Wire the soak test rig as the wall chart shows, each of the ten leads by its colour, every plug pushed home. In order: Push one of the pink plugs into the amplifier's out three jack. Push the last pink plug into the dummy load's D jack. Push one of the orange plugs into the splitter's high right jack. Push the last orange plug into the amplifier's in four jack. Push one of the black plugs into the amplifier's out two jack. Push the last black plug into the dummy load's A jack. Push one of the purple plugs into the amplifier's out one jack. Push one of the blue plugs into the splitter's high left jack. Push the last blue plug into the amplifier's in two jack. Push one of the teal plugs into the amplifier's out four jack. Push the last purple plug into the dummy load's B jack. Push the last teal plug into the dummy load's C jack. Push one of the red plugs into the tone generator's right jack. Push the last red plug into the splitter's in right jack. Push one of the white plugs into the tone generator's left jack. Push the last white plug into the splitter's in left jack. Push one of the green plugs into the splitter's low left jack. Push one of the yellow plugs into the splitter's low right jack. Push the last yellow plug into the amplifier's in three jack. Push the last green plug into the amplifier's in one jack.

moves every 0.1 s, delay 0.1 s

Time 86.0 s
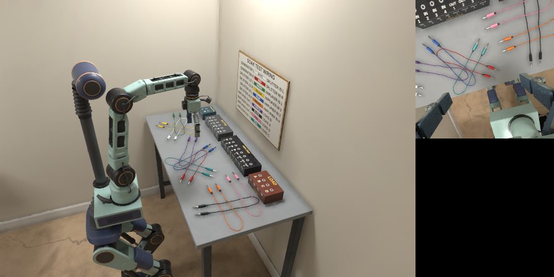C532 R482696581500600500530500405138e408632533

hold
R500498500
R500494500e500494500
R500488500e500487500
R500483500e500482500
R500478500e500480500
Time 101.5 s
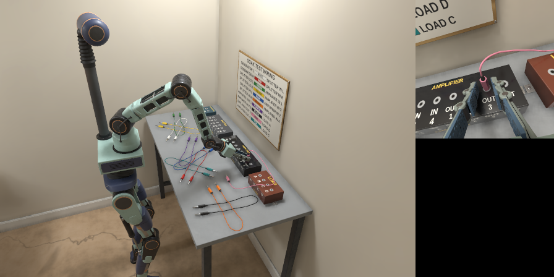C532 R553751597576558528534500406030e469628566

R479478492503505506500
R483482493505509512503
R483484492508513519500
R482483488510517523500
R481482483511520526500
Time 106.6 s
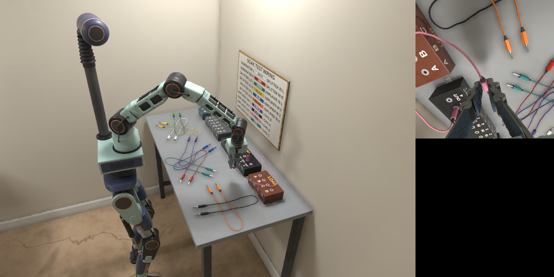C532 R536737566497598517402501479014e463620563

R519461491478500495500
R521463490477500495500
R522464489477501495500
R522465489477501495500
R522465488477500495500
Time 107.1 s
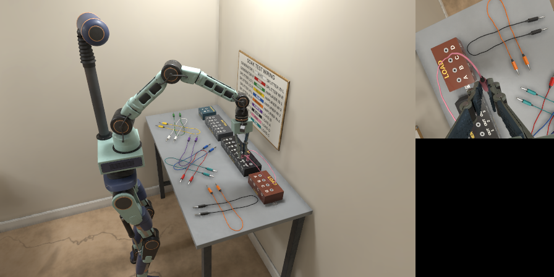C532 R545718561505598480402501479014e460616578

R522467488478500495500
R523466488478500494500e505511522
R524467487477499494500
R524468487477497494500
R524473489479491494500
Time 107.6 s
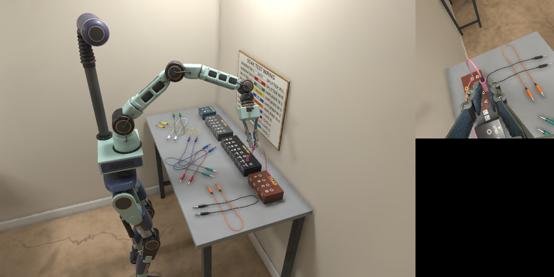C532 R559697553515578439403502478014e463622594

R525478490482484494500
R530480489487479494500
R536484490493476496500
R543492491497473498500
R547501493499471499500
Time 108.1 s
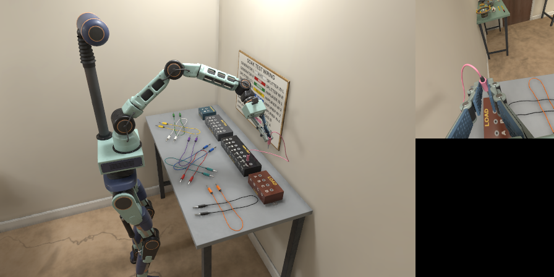C532 R576686548545559433416502446014e460620594

R546512495500471499500
R543522495500471499500
R531534494500471500500
R517544493501471500500
R500549492501471499500
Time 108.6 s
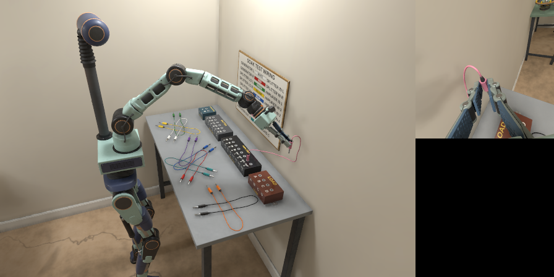C532 R597697545573559464455501411014e466623578

R487549490501471499500
R474544486500471500500e499501454
R466537483500472500500e496502450
R464536484501472501500e497508450
R468537485501473501500
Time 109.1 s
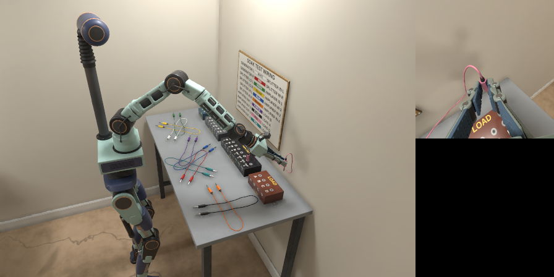C532 R586720538581558505506501400014e465625556

R478538489501479501500
R487536493501485501500
R494531497500492500500
R498524499
R500514500500500500500
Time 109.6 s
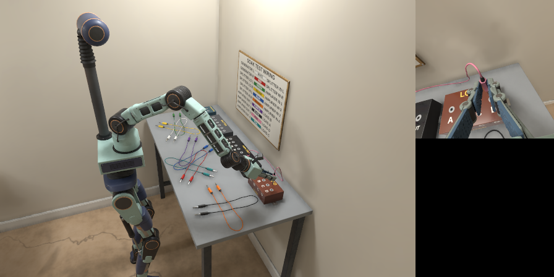C532 R578737534576558529534502406014e469635545

hold
hold
hold
R499503500
R498506500
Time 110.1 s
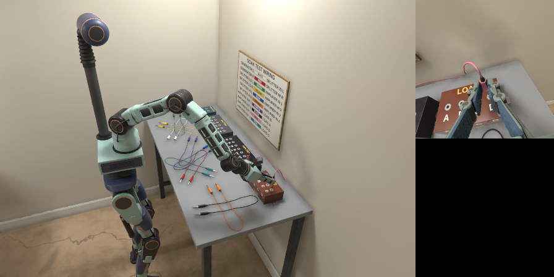C532 R578741534576558529534502406014e470638545

R499510500
R500512500
R500509500
hold
hold
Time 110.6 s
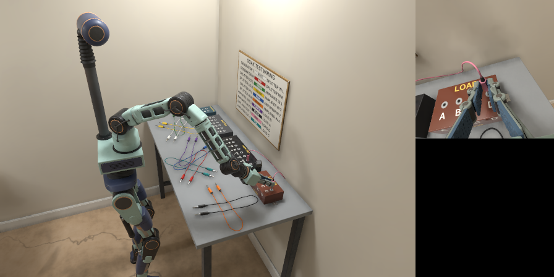C532 R577746534576558529534502406014e471641544

hold
R499508500
R498516500
R499519500
R499521500
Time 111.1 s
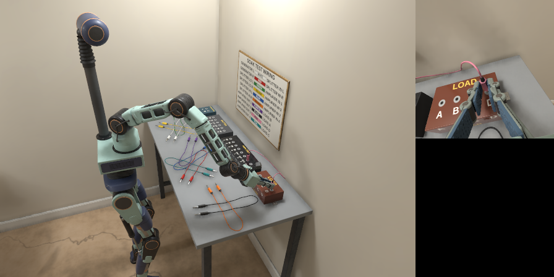C532 R577749534577557529534502406014e472644543

R499521500
R499521500
R498514500
hold
hold
R499508501
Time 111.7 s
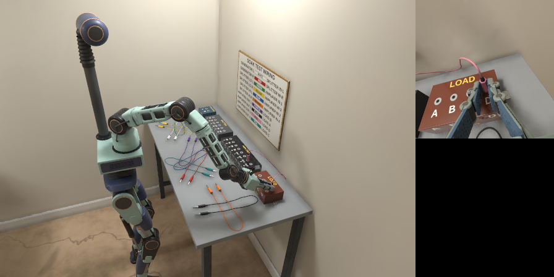C532 R577752534577556529534502406014e473646542

R500502501500500503516
R500501501
hold
hold
R498498499
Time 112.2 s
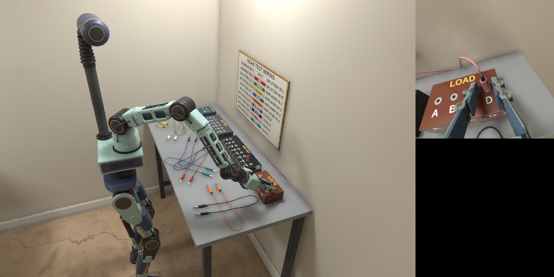C532 R577752534576558529534502406030e473646542

R489489496
R480479492500502500500
R477477492500508500500
R477481496500514500503
R475483500500520500500
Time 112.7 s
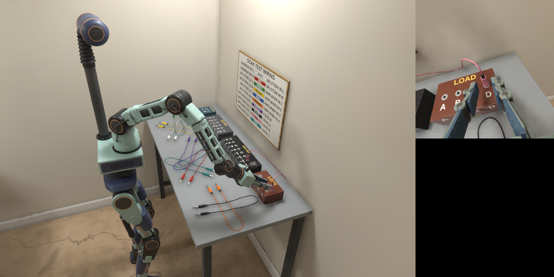C532 R570745531578558525529502404030e468636543

R470484502500526501500
R466488504500528501500
R465492505500529502500
R468496504501527506500
R473498505503523511500
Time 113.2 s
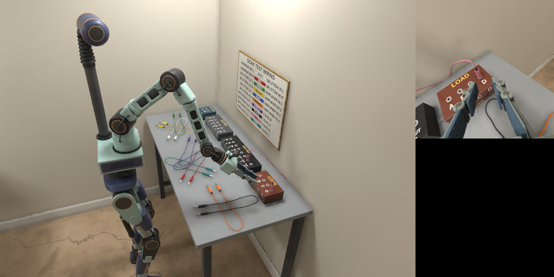C532 R554737532580559488483502402033e462619564

R477500506505520516500
R481501507507517519500
R484501508510516519500
R484501508511516519500
R484502507512516519500
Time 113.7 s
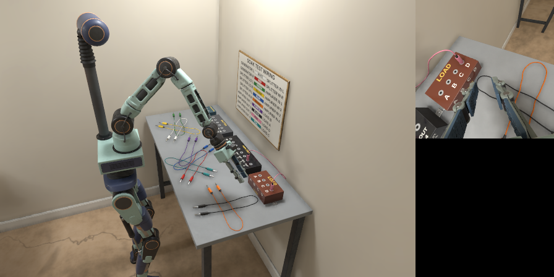C532 R540737536548583471446503416033e455612583

R484504507514517519500
R484505505516517518500
R484505504517517517500
R483506504518517516500
R483507504519517515500
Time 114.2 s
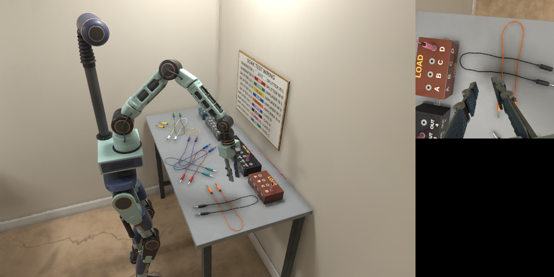C532 R531739540511599489422502438033e461617576

R484509503520517513500
R484511502521516512500
R485513501521510512500
R486515500521505511500
R489517500521502509500
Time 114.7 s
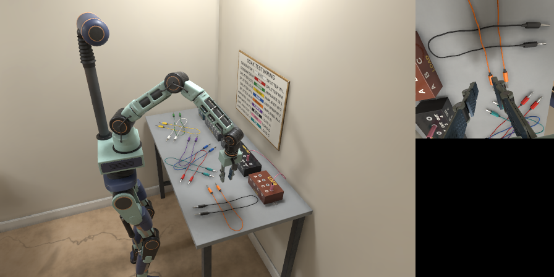C532 R522744541488596526408500460033e469629558

R492519499521500508500
R496520498516500507500
R498520498510500505500
R500512500505500502500
hold
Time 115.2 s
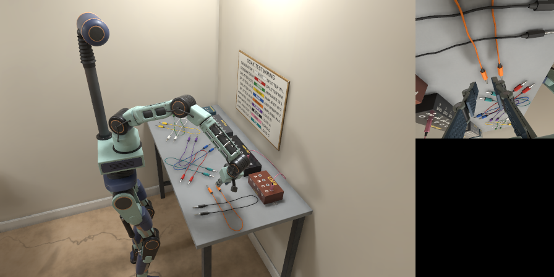C532 R519754541477582553408499461033e474647544

R500501500
hold
R499501501
R496507510
R492515519
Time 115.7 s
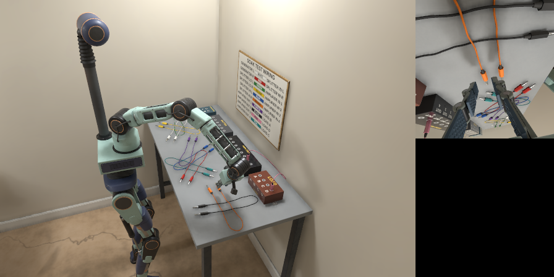C532 R519755542478582553408500461033e474647545

R492523520
R494526515
R496524508
R498518504
R500510501
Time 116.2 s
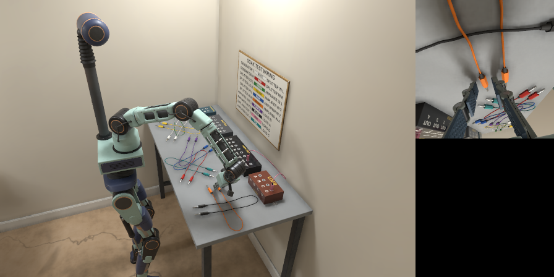C532 R515767550477582553408500461033e477650547

hold
R500504500499500500490
R500504500499500499490
R500504500500500499490
R501504501500501500475
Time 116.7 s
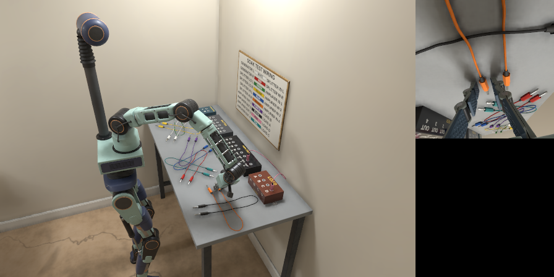C532 R515768550478582553408500461023e476650547

hold
R501504501500500499500
hold
hold
hold
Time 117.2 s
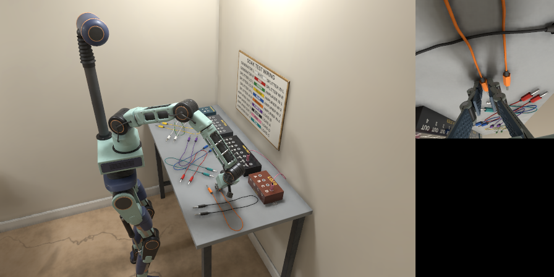C532 R515768550478582553408500462014e476650547

hold
R500487500
R500470500
R500451498
R500441496
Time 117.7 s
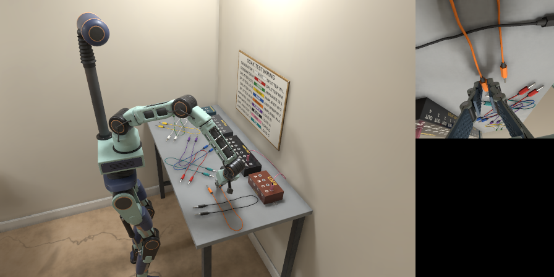C532 R515756550479582553407501462014e473641548

R501436494
R500436493
R501434490
R501435489500500501500
R501439489497500500500
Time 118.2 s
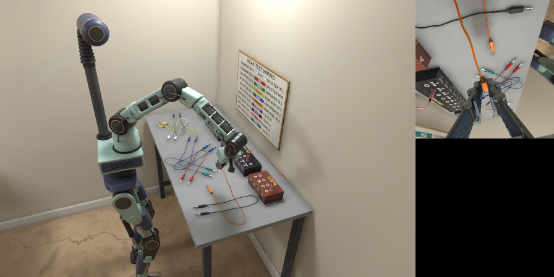C532 R516720545479582553407501462014e463624551

R501442490493500498500
R500443492487500496500
R500445493481501494500
R500445494479502493500
R500444495478502493500
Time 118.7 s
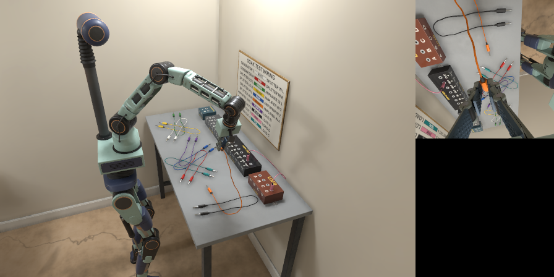C532 R516689541488595528407499464014e448607562

R500446495479501493500
R500446496479501493500
R500445497478502493500
R500445499478502493500
R500446500478502493500
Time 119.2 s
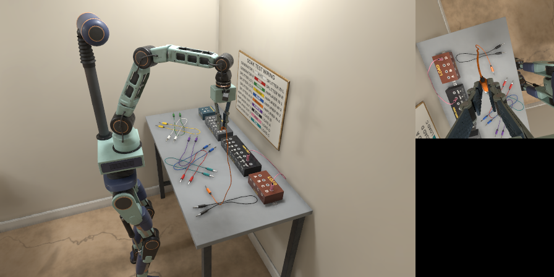C532 R516662539500600492405498467014e434597572

R499446501478502493500
R499446501479502493500
R500446502478501493500
R500447502478501493500
R500447502478502493500
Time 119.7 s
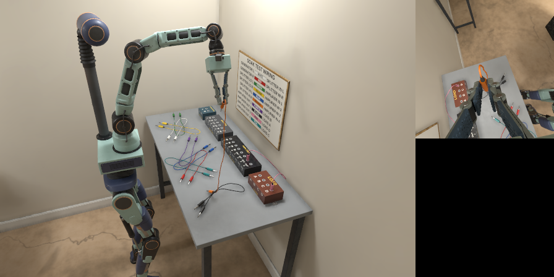C532 R516629539513585449404498471014e422593580

R500447502478502493500
R500447502478502493500
R499448502478502493500
R498451505480502494500
R494469517486501496500
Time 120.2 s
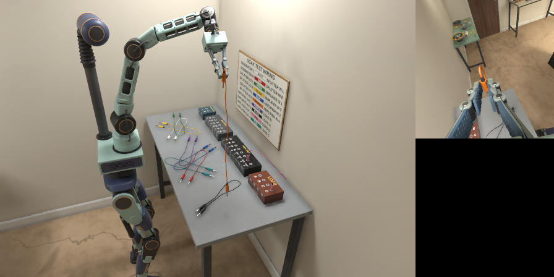C532 R515600541521556420403500475014e420593585

R490494529492501498500
R488524532
R489547531
R490558528
R489560528
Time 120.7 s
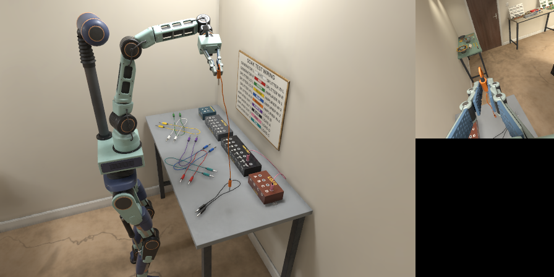C532 R510613557521549415403500476014e413591585

R490559530
R493557532
R496555535
R497553538501498501500
R498552542501491501500
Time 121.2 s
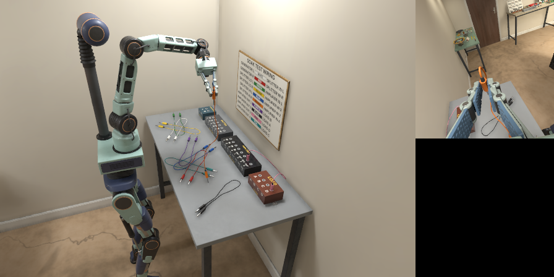C532 R506644575522549416403500475014e416593592

R499550544502484501500
R501546545502479501500
R503544548502476502500
R505543550502475502500
R506543551502475502500
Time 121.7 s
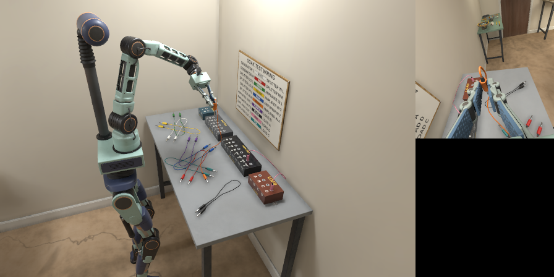C532 R508671601551551431420498440014e414594597

R506542550502476502500
R507542550502475502500
R507543550501474501500
R507543551501474501500
R508542551502475502500
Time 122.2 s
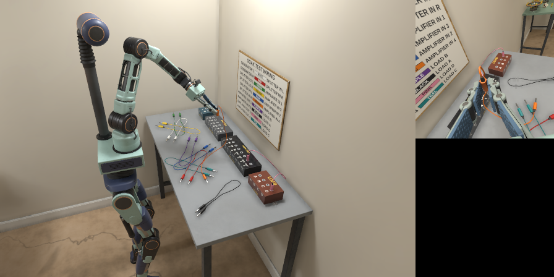C532 R511694628575553461455498411014e417597606

R509542552502474502500
R510541552501474501500
R511540553501474501500
R512537555502473502500
R514534555502474502500
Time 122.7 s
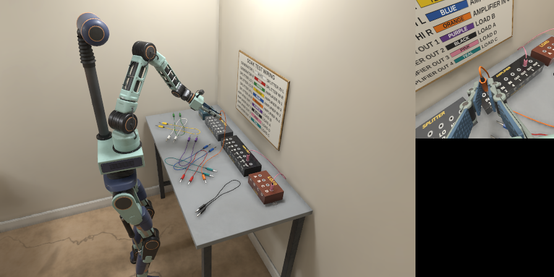C532 R517717657582557500501499400014e425606618

R515531552501475501500
R515529547501478501500
R512530538501484501500
R509530527501491500500e529526508
R507527515e526523505
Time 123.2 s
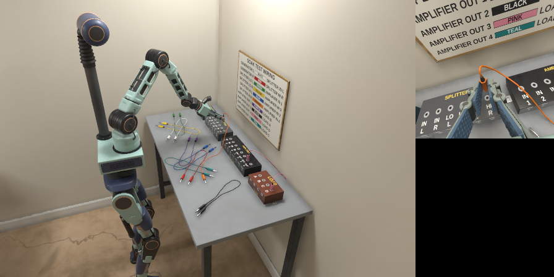C532 R523735680576559527533500406014e439619625

R505521505e521518501
R503510501
hold
R500500500
hold
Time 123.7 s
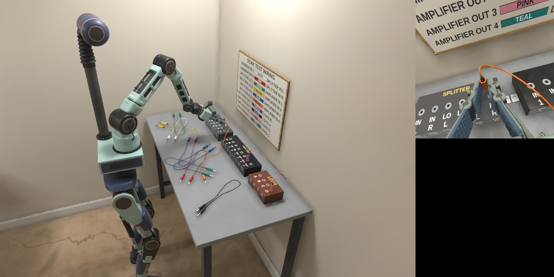C532 R524741681576558528534500406014e444624626

hold
R501502499
R501505499e508505497
R501509500e512507496
R501511499e512509498
R500512500e509510501
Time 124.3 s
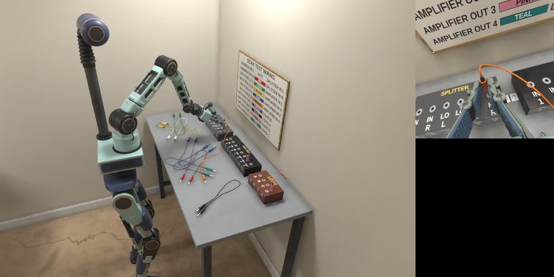C532 R524744681576558528534500406014e448627625

R499514500e507511503
R499516501
R499517501e511513500
R499518501e513514498
R499520500e512513498
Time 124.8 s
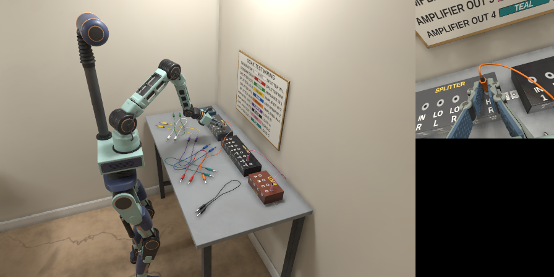C532 R524749681577557528534500406014e452631626

R499519500
R498514500
hold
hold
R499508501
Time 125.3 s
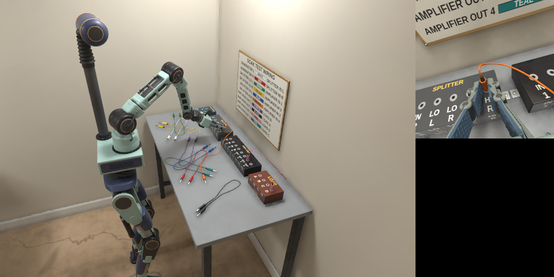C532 R524752681578555528534500406014e455635625

R499502501499499504516
R499501501
hold
hold
R499497499
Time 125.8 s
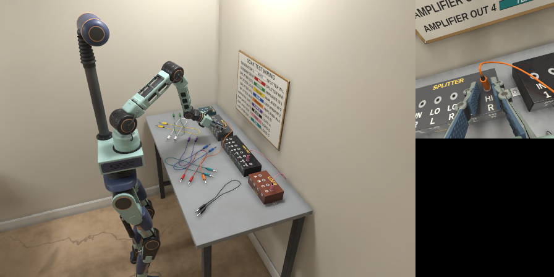C532 R524752681576558528535500406030e454633624

R491489496
R481481492499500500500
R475476489494500499500
R475477487488500498503
R475478481481499497500
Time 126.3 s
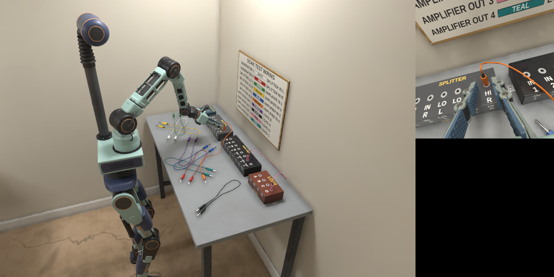C532 R516744678577559525535495406030e446623623

R474480474475498498500
R476484464470498500500
R478489456467497502500
R482495451466496505500
R486501449466495508500
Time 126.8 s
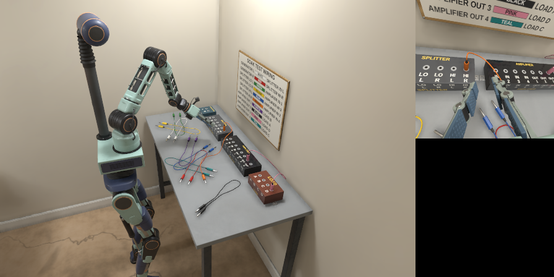C532 R502735659576565498541451423033e432611621

R489505448467494511500
R491506447468493514500
R492506447470492517500
R492506448472491519500
R492506447474491522500
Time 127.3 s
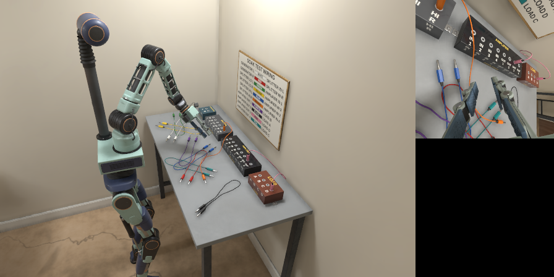C532 R496737631560573468565432468033e434609615

R493506448477490523500
R493507447480489525500
R493508448482488527500
R494511451485488527500
R495515455488488527500
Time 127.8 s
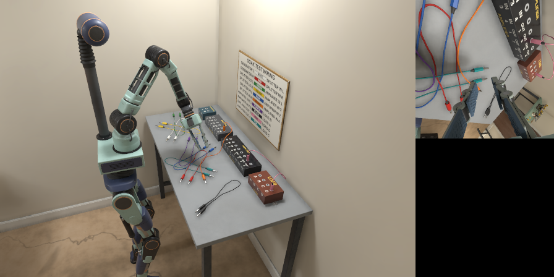C532 R492741603534579449593464506033e443609604

R496519465492489523500
R498522476495491518500
R499525487497494512500
R500524495499497506500
R500515499
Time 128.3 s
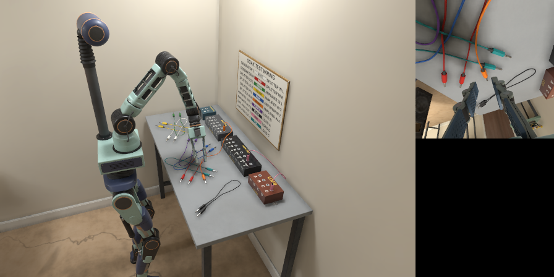C532 R490752589514582444597499524033e455617600

hold
hold
hold
R505506484500499500486
R510513469
